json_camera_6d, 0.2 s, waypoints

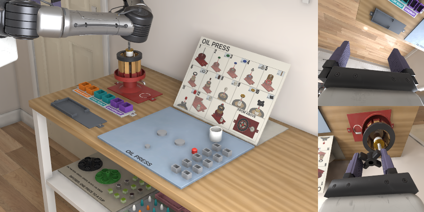R -110 -294 1934, -1 90 44, -75 -30 59, 46. L -424 -361 1771, -1 90 44, 83 25 -50, 94. Base. Camera 837, 1 -90 -44
{"right": {"position": [-0.110, -0.294, 1.934], "rotation": [-0.660, 0.321, -0.679, -0.751, -0.296, 0.590], "gripper": 0.046}, "left": {"position": [-0.424, -0.361, 1.771], "rotation": [0.558, -0.361, 0.747, 0.830, 0.252, -0.498], "gripper": 0.094}, "base": [0.000, 0.000, 0.000]}

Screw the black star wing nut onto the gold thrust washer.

{"right": {"position": [-0.123, -0.296, 1.955], "rotation": [-0.620, 0.335, -0.709, -0.784, -0.277, 0.555], "gripper": 0.036}, "left": {"position": [-0.423, -0.361, 1.771], "rotation": [0.558, -0.361, 0.747, 0.830, 0.251, -0.499], "gripper": 0.094}, "base": [0.000, 0.000, 0.000]}
